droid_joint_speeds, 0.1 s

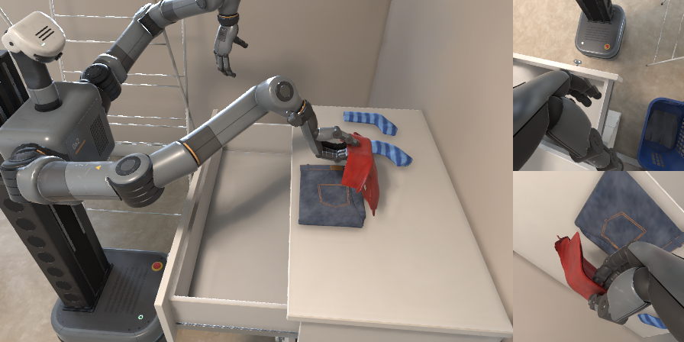R joints 95 34 -67 61 59 -69 -130, 834 -88 364, 100 1 -9, -9 0 -100, 8, tips 17 39 121, 25 64 124, 6 63 124, -14 61 121. L joints 95 92 -60 104 116 -112 -90, 496 371 350, 40 46 -79, 51 61 61, 90, tips 16 7 124, 28 -100 125, 6 -100 125, -17 -100 121. Torso joints 529. Camera 673 -822 931, -7 74 -67, 100 9 -1

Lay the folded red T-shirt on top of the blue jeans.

[-0.19, 0.21, 0.02, 0.53, -0.03, -0.19, 0.22, 1.00, 0.000, 0.000, 0.000, 0.000, 0.000, 0.000, 0.000, 0.000, 0.000, 0.000, 0.000, 0.000, 0.00, 0.01, 0.00, 0.01, 0.00, 0.00, 0.00, 0.07, 0.000, 0.000, 0.000, 0.000, 0.000, 0.000, 0.000, 0.000, 0.000, 0.000, 0.000, 0.000, 0.001]
